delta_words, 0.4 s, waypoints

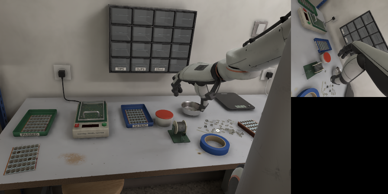R 196 335 750, 12 88 46, -71 -25 66, 95, tips 21 8 177, 34 124 178, 9 125 178, -14 57 94, -30 55 84. Camera 515, 3 41 91, 100 -7 0

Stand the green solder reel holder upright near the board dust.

R left 5 down 35 near 17 tipnear 6 ccw 26 tipright 9t500500500i500500500m500500500r500501500l500500500
